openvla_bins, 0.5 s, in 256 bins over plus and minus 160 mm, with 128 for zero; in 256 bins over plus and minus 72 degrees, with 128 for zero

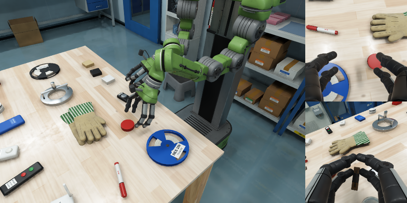R -107 -98 960, -79 62 6, -30 -46 83, 0, tips 18 -5 146, 18 8 146, -18 14 147, -18 -13 146. L -68 62 799, -44 82 37, -50 -57 66, 79, tips 18 48 147, 18 -47 147, -18 -47 147, -18 47 147. Camera 694, 0 -76 -65

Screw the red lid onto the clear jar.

165 114 146 127 93 139 0 128 128 128 128 128 128 128 128 128 128 128 128 91 128 174 129 129 128 161 128 128 128 128 128 128 128 128 128 128 128 128
